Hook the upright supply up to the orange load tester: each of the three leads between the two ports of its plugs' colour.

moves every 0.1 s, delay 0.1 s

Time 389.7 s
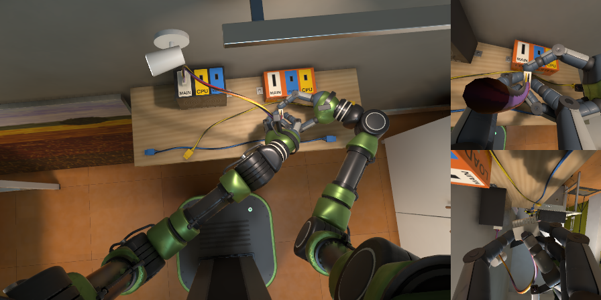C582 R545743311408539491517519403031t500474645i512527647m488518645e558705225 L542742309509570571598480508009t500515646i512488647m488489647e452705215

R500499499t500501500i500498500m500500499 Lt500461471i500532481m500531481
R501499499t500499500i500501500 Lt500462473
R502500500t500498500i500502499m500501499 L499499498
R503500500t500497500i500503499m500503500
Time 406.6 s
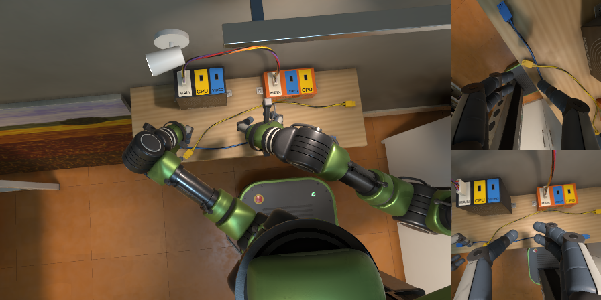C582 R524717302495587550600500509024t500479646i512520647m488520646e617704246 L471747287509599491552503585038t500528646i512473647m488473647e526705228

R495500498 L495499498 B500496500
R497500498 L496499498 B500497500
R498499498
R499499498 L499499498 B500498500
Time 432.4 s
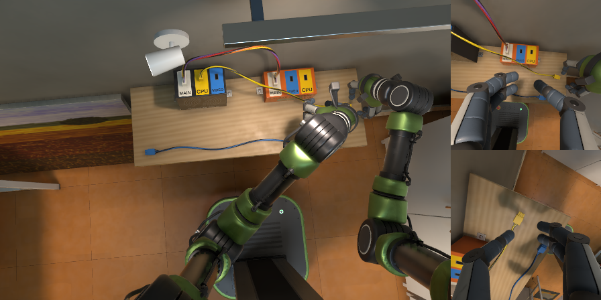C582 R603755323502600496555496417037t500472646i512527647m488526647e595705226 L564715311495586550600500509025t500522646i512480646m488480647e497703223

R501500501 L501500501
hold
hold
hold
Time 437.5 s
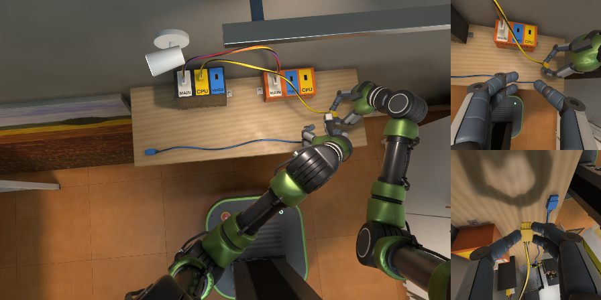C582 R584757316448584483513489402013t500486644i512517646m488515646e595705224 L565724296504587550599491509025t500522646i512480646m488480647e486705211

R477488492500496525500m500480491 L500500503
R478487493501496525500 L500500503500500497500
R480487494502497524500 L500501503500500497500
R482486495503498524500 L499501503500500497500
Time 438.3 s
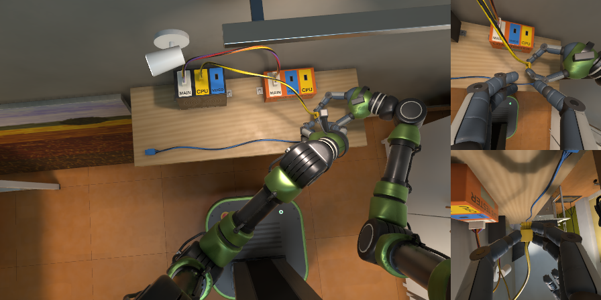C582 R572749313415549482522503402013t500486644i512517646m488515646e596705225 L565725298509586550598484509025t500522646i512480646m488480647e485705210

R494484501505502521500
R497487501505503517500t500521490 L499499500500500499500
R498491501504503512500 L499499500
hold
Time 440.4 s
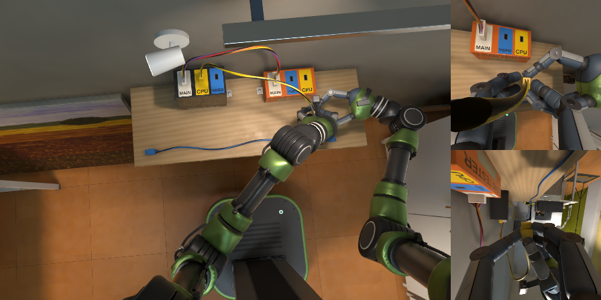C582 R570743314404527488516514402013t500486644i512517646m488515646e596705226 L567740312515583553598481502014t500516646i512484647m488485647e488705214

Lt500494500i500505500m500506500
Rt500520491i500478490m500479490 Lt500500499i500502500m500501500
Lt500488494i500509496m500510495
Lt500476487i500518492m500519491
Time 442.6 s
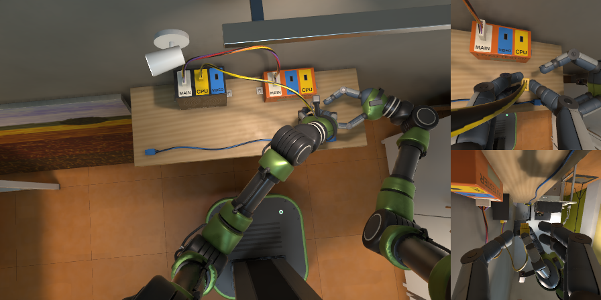C582 R579744314404527488516514402040t500471646i512528646m488529647e599705230 L567740312515583553598481502006t500511644i512488646m488488646e488705214

R508502503502511495500 L500508520497498507500
R511503505503516493500 L500513532496497511500
R512503507504519491500 L500516539495496513500
R512502509504521491500 L499518544494496514500
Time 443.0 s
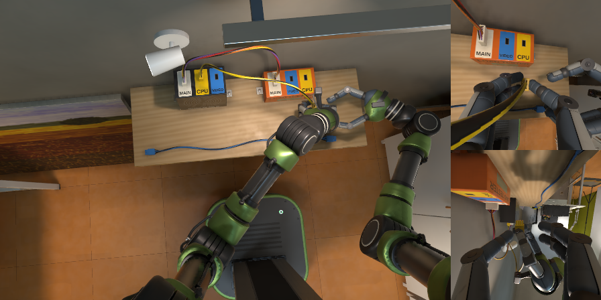C582 R581745316405532499506516401041t500471646i512528646m488529647e598705226 L567743319508586551599488505006t500511644i512488646m488488646e492704219

R511501510504522491500 L499517546494496514500
R510500511504522491500 L498515545495497512500
R509499512505522491500 L498513542497497509500
R508498513505521490500 L497510536498498506500
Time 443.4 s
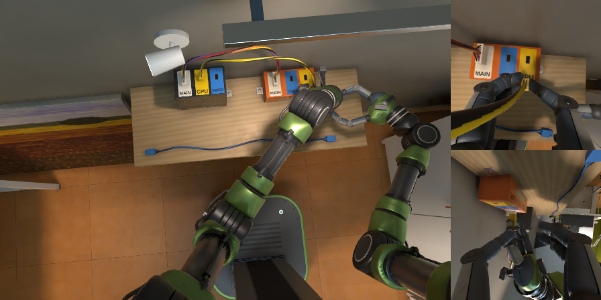C582 R586746321413541525482521404041t500471646i512528646m488529647e592705215 L566750335492589545599505509006t500511644i512488646m488488646e504698238

R507497512505521490500 L496508531
R506496511504521491500 L497506524
R505495510504520492500 L497505517
R503495508504517493500 L498503510
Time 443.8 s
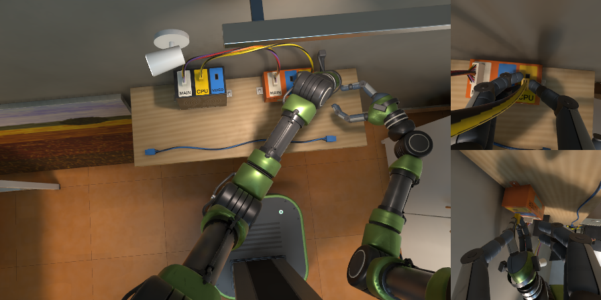C582 R588745325424548544465527410041t500471646i512528646m488529647e589705209 L566752344489589544599508510006t500511644i512488646m488488646e507695244

R503495506503513495500
R501497504502509496500
hold
R499499500501502499500
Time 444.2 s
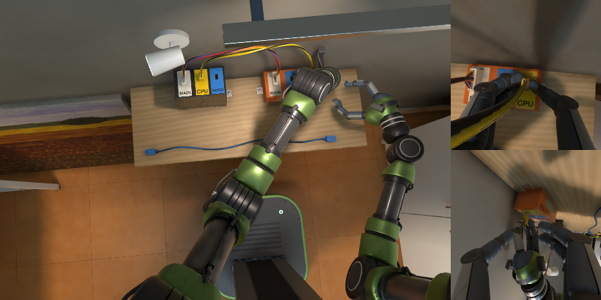C582 R589744328434550555455532417041t500471646i512528646m488529647e587704203 L565753346489589544599508510006t500511644i512488646m488488646e508694247

hold
Lt500473485i500526486
hold
hold
L500501499
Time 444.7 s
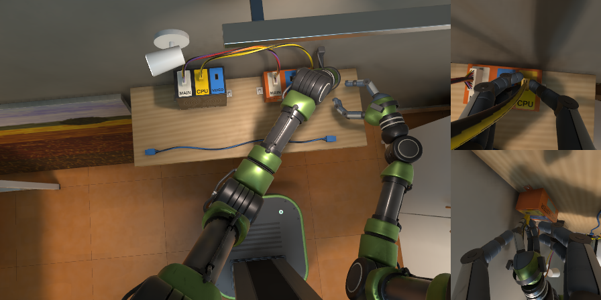C582 R589744328434550556454533417041t500471646i512528646m488529647e587704203 L565753346489589544599507510006t500511644i512488646m488488646e508694247

L501502499500501499500
L502503499
L501503499
L500503499
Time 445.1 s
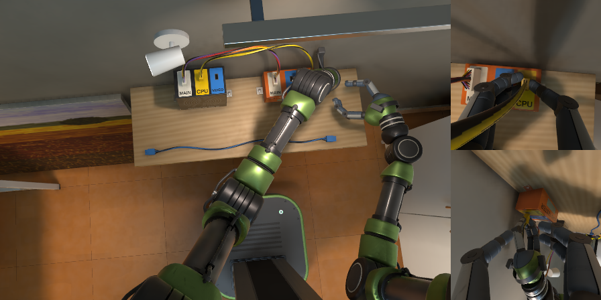C582 R589744328434550556454533417041t500471646i512528646m488529647e587704203 L566754346490589544599507510006t500511644i512488646m488488646e508694247

L499503499
L499504499
L499506499
L499507498
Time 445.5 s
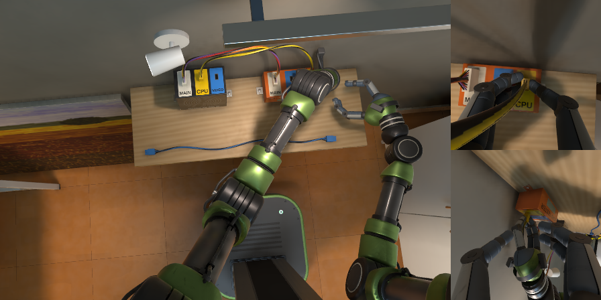C582 R589744328434550556454533417041t500471646i512528646m488529647e587704203 L566755346490589544599507509006t500511644i512488646m488488646e508693247

L499510498
L499511498
L499513498500500501500t500474486i500526486m500526486
L499514497
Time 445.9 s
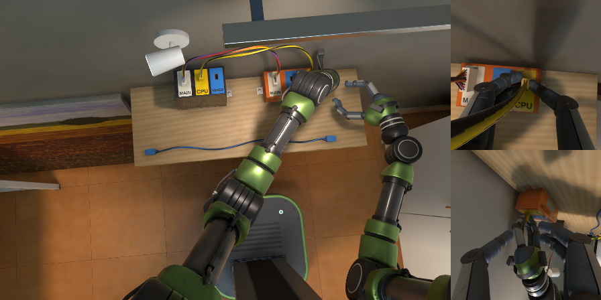C582 R589744327434550556454533417041t500471646i512528646m488529647e587704203 L566756346490589545599507509005t500511644i512488646m488488646e508693247

L499516497t500471483i500523489m500524488
L499518496499500501500
L500517497
hold
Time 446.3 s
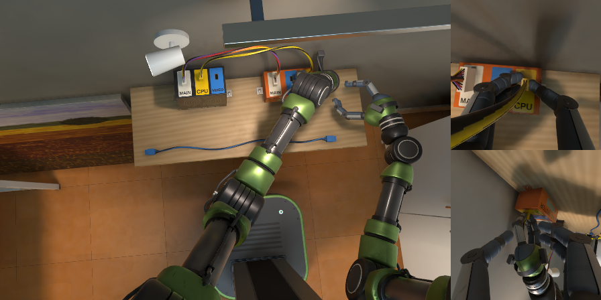C582 R589744327434550556454533417041t500471646i512528646m488529647e587704203 L566757346489588546599508509006t500510644i512487646m488488645e509693247

L499516496498499501500
L498511497
L498506498
R501500501 L498502499
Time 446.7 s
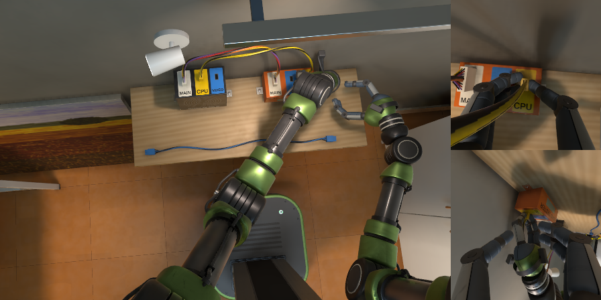C582 R589744327434550556454533417041t500471646i512528646m488529647e587704203 L566757346488588545599509510005t500510644i512487646m488487645e509693248

L498499499
L498498499
hold
hold
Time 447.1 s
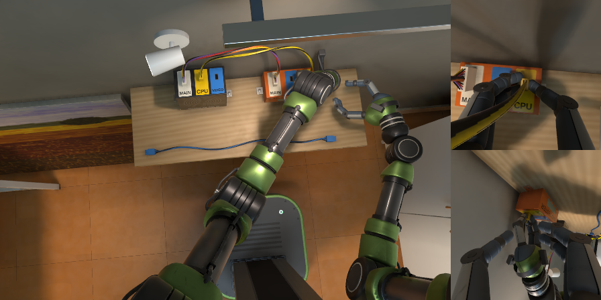C582 R589744328434550556454533417041t500471646i512528646m488529647e587704203 L566757346488589544599509510006t500510644i512487646m488487646e509693248

hold
hold
hold
L499499499t500478488i500519491m500519491
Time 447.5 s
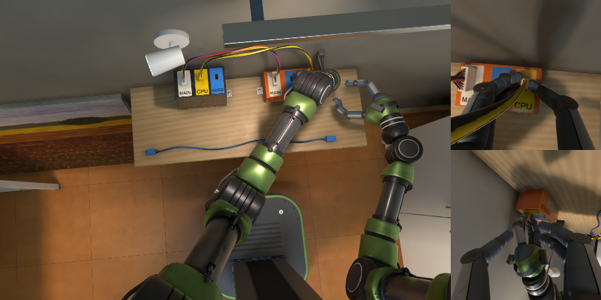C582 R589744328434550556454533417041t500471646i512528646m488529647e587704203 L566757346488589544599509510006t500510644i512487646m488488646e509693247

Lt500492497i500507498m500507498
Lt500501500i500499500m500499500
L499500499t500502500i500498500m500498500
Lt500503500i500497500m500497500
Lt500503500i500496500m500496500
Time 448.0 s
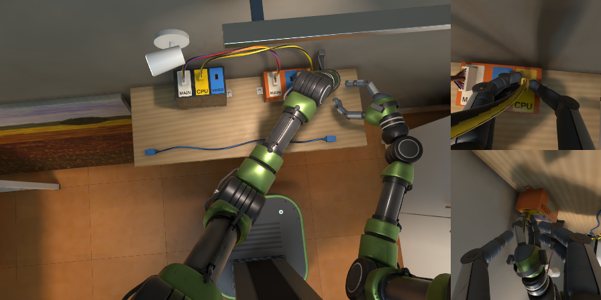C582 R589744328434550556454533417041t500471646i512528646m488529647e587704203 L566757346488589544599509510011t500513644i512485647m488485647e509693247

Lt500506500m500495500
Lt500505501m500495500
Lt500504501m500495500
hold
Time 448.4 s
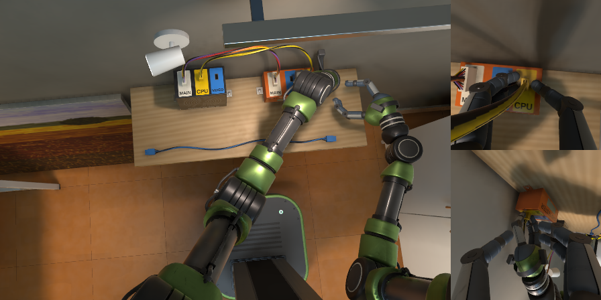C582 R589744328434550556454533417041t500471646i512528646m488529647e587704203 L566757346488589544599509510019t500518645i512482647m488482646e509693247

Lm500499501
Lm500501500
hold
Lm500502500
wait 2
R510494488500498499500m500499500 L501497488
R518490476498496497500 L502496476
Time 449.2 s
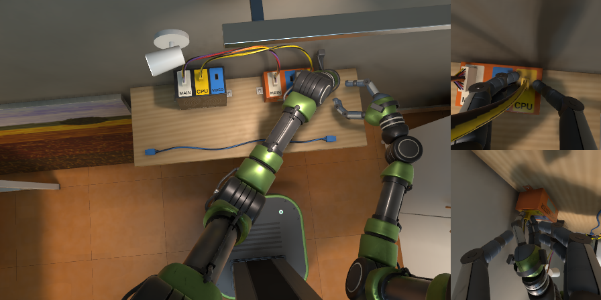C582 R589744328434550556454533417041t500471646i512528646m488529647e587704203 L566757346488589544599509510021t500520645i512481647m488481647e509693247

R516491464494490491500 L504496459
R506497456490485485500 L504495445t500502500i500498500m500498500
R494504457486481480500 L503490435501501499500
R486511461483480478500 L500483431
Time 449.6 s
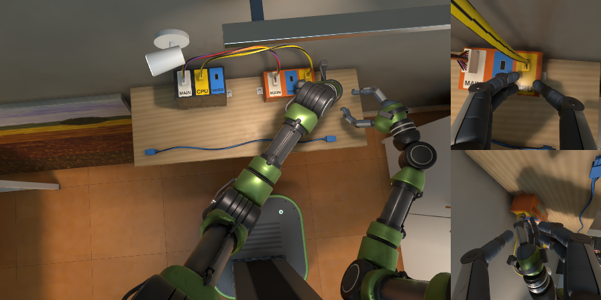C582 R594742319434558548464532412040t500471646i512528646m488528647e584703201 L568756336488589544599509510022t500520645i512481647m488481647e506697239

R483514467482480476500 L493471434502501498500
R482515472483481474500 L486459439502500497500
R485514475484483472500 L479451445503500497500
R488512478486484471500 L475447448503500496500
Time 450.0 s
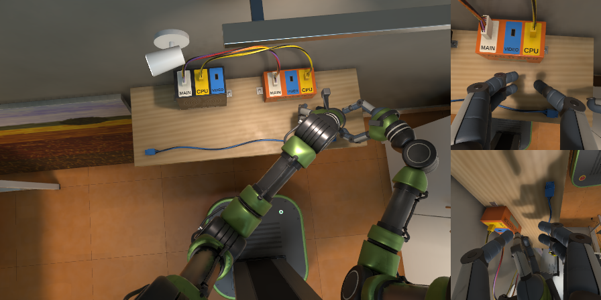C582 R589748306447583519495519402040t500471646i512528646m488528647e586703198 L566747312491588546599506509025t500522645i512479647m488479647e494704220

R493511481488486469500 L474447452
R497512485490488468500 L473450457502500497500
R500517490492490469500 L476457465502500497500
R503524494495492471500 L480466472
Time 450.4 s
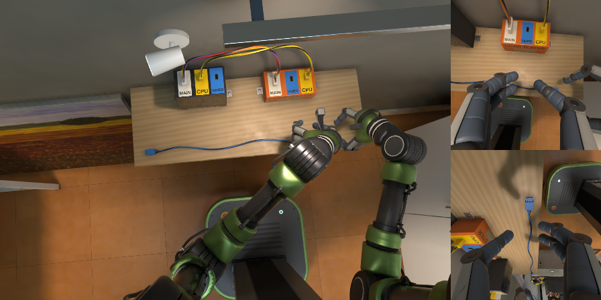C582 R587752300472596502512505401040t500471646i512528646m488528647e589703197 L559732299494587549600502509025t500522645i512479647m488479647e486705211

R503531497497494478500 L487478481
R502533499499496486500 L493488490
R501525500500498493500 L497495495
R501515500
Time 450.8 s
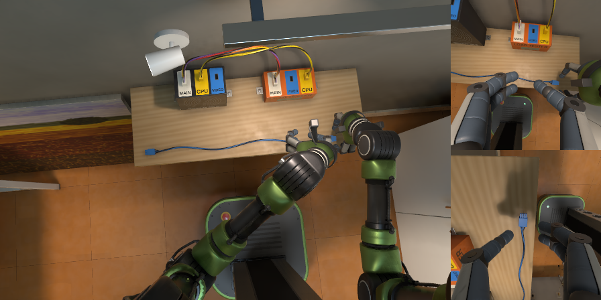C582 R588761298498600496520496402040t500471646i512528646m488528647e593703197 L554723292496587550600500509025t500522645i512479647m488479647e481705206

hold
L499499499
hold
R499500499
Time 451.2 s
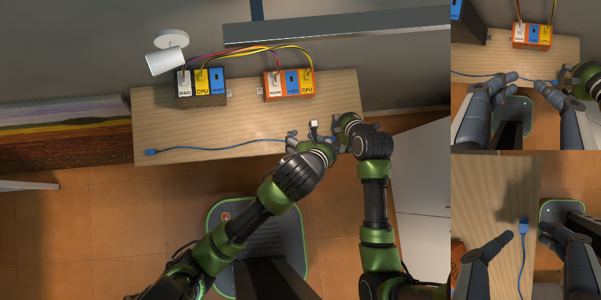C582 R589764299501600496520496402040t500471646i512528646m488528647e594703198 L554723292495587550600500509025t500522645i512479647m488479647e481705206

hold
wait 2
R498506500t500501500
R497513501i500499500
R496519501
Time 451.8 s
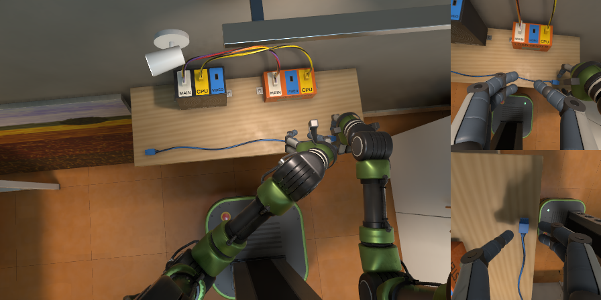C582 R588765299501600496520496402040t500471646i512528646m488528647e594703198 L554723292495587550600500509025t500522645i512479647m488479647e481705206

R497521501
R497518500
R498514500t500504500i500496500m500496500
R499509499t500512500i500489500m500488500
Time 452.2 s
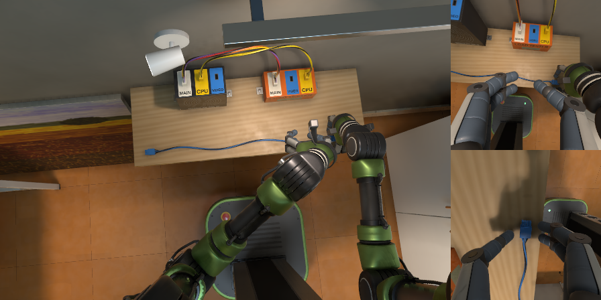C582 R587772299501600496520496402037t500472646i512527646m488527647e594703199 L554723292495587550600500509025t500522645i512479647m488479647e481705206

Rt500512500i500489500m500488500
Rt500505500i500496500m500496500
R500502498t500508497i500494498m500495498
Rt500517493i500487496m500488496
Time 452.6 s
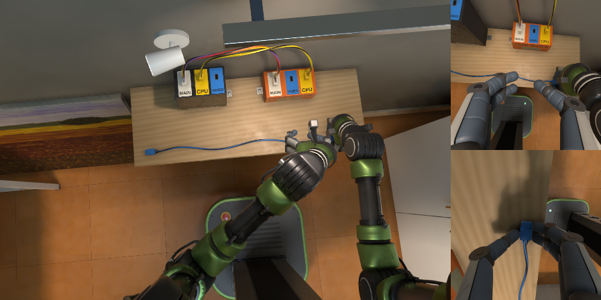C582 R587773300501600497520496402019t500482645i512518646m488518647e594703199 L554723292495587550600500509025t500522645i512479647m488479647e481705206

Rt500525488i500480492m500481492
Rt500524488i500479492m500481492
hold
R499499499
R497491499499501502500 L500499500500500499500
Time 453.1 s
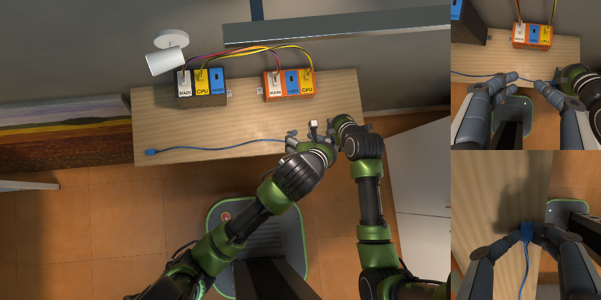C582 R587774300501600496520496402013t500486644i512516646m488515645e594703199 L554723292495587550600500509025t500522645i512479647m488479647e481705206

R494483501498501505500 L500500501500500498500
R489478504496502510500t500517493i500484494m500486495 L500500502
R485478507493502515500t500515494i500486495m500487496 L500501502500500497500
R481480509492502519500 L500500502500500497500
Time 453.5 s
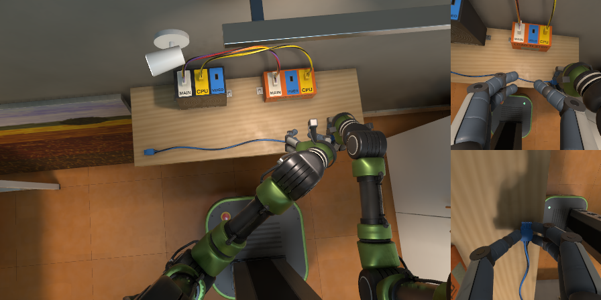C582 R585769300494600493519495402013t500485644i512516646m488515646e594704202 L554723292497587550600499509025t500522645i512479647m488479647e481705206

R479482510492501521500m500487495 L500500503500500497500
R479483511493501523500 L500500503500500497500
R479484510493500523500 L500501503500500496500
R478485509494498524500 L499501503501500496500
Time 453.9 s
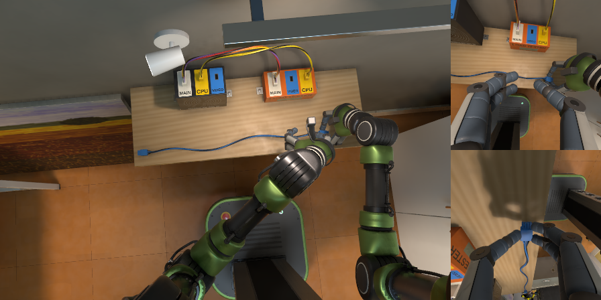C582 R579764303475596486519491402014t500485644i512516646m488515646e593705207 L554723294499587549600496509025t500522645i512479647m488479647e481705206

R478486507495497524500 L499501503501500496500
R478487505496496524500 L500501503500500497500
R479488504497497524500 L500501503500500497500
R480488504499497524500 L500500503500500497500
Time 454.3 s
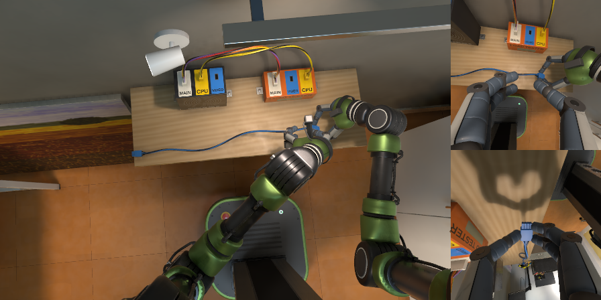C582 R571759306451585479524490403014t500485644i512516646m488515646e593705214 L554724295503587550599492509025t500522645i512479647m488479647e480705205

R480488503500497524500 L500500502500500496500
R482487503501498524500 L499501502
R483487504501498524500 L500501502500500497500
R485486504502499524500 L499501502500500497500
